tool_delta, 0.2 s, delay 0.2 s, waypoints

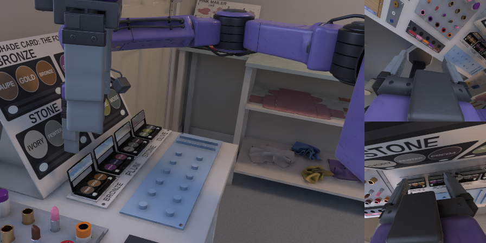R -173 328 687, 0 100 0, 25 0 97, 94. L -76 115 329, 0 100 0, -13 0 99, 94. Base. Camera 409, 4 37 93, 99 -10 0

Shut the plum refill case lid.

R500500500500500502501 L500499500 B500500500
